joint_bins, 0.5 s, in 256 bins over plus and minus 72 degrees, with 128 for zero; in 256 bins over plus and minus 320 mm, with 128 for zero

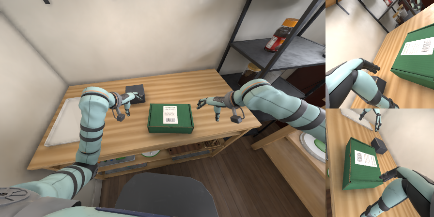R joints 49 67 -41 125 91 -74 35, 437 -163 963, -1 0 -100, 65 76 -1, 81, tips 13 -11 103, 18 87 105, 4 89 105. L joints 22 18 -1 134 69 -121 45, 445 182 961, 16 -7 -99, -90 40 -17, 81, tips 12 10 103, 18 -87 105, 3 -90 105. Torso joints 253. Base. Head 6 46. Camera 131 8 1372, 60 7 -79, 10 -99 -1

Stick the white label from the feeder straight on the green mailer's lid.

done
